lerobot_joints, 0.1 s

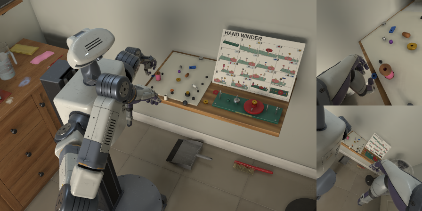R joints -67 130 126 118 -49 89 -172, 299 -118 458, -1 0 -100, 18 98 0, 96, tips 15 -12 123, 21 106 124, 4 106 125, -13 107 122, -28 104 102. L joints -20 -5 102 133 34 -92 0, 15 571 30, 11 -2 -99, -16 -99 0, 16, tips 17 -25 106, 17 -69 107, 6 -43 74, -10 -40 66, -21 -39 59. Torso joints 695. Base. Camera 680 -744 1186, -32 64 -70, 93 36 -9
{"right_j1.pos": -66.7, "right_j2.pos": 129.8, "right_j3.pos": 126.2, "right_j4.pos": 118.2, "right_j5.pos": -48.6, "right_j6.pos": 88.6, "right_j7.pos": -172.2, "right_grip.pos": 100, "right_thumb_x.pos": 15.0, "right_thumb_y.pos": -12.0, "right_thumb_z.pos": 123.1, "right_index_x.pos": 21.1, "right_index_y.pos": 105.6, "right_index_z.pos": 124.2, "right_middle_x.pos": 4.0, "right_middle_y.pos": 106.3, "right_middle_z.pos": 125.3, "right_ring_x.pos": -12.5, "right_ring_y.pos": 106.7, "right_ring_z.pos": 121.6, "right_little_x.pos": -28.1, "right_little_y.pos": 104.4, "right_little_z.pos": 102.2, "left_j1.pos": -19.9, "left_j2.pos": -5.4, "left_j3.pos": 102.0, "left_j4.pos": 132.7, "left_j5.pos": 34.4, "left_j6.pos": -91.8, "left_j7.pos": 0.2, "left_grip.pos": 17, "left_thumb_x.pos": 16.9, "left_thumb_y.pos": -25.1, "left_thumb_z.pos": 106.4, "left_index_x.pos": 17.1, "left_index_y.pos": -68.9, "left_index_z.pos": 107.3, "left_middle_x.pos": 6.2, "left_middle_y.pos": -43.2, "left_middle_z.pos": 73.7, "left_ring_x.pos": -9.8, "left_ring_y.pos": -39.8, "left_ring_z.pos": 66.4, "left_little_x.pos": -21.0, "left_little_y.pos": -39.4, "left_little_z.pos": 59.3, "t1.pos": 695.0, "forward.pos": 0.0, "left.pos": 0.0, "turn_left.pos": 0.0}

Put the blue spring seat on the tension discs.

{"right_j1.pos": -66.6, "right_j2.pos": 129.8, "right_j3.pos": 126.3, "right_j4.pos": 118.1, "right_j5.pos": -48.5, "right_j6.pos": 88.7, "right_j7.pos": -172.1, "right_grip.pos": 100, "right_thumb_x.pos": 14.9, "right_thumb_y.pos": -12.0, "right_thumb_z.pos": 123.1, "right_index_x.pos": 21.1, "right_index_y.pos": 105.6, "right_index_z.pos": 124.3, "right_middle_x.pos": 3.9, "right_middle_y.pos": 106.3, "right_middle_z.pos": 125.3, "right_ring_x.pos": -12.6, "right_ring_y.pos": 106.7, "right_ring_z.pos": 121.6, "right_little_x.pos": -28.2, "right_little_y.pos": 104.3, "right_little_z.pos": 102.2, "left_j1.pos": -15.7, "left_j2.pos": -6.7, "left_j3.pos": 101.4, "left_j4.pos": 132.9, "left_j5.pos": 28.2, "left_j6.pos": -90.7, "left_j7.pos": -0.9, "left_grip.pos": 16, "left_thumb_x.pos": 16.9, "left_thumb_y.pos": -24.9, "left_thumb_z.pos": 105.9, "left_index_x.pos": 17.0, "left_index_y.pos": -68.9, "left_index_z.pos": 107.3, "left_middle_x.pos": 6.2, "left_middle_y.pos": -43.3, "left_middle_z.pos": 73.6, "left_ring_x.pos": -10.6, "left_ring_y.pos": -39.9, "left_ring_z.pos": 66.0, "left_little_x.pos": -20.7, "left_little_y.pos": -39.4, "left_little_z.pos": 59.2, "t1.pos": 693.9, "forward.pos": 0.0, "left.pos": -0.1, "turn_left.pos": 0.0}
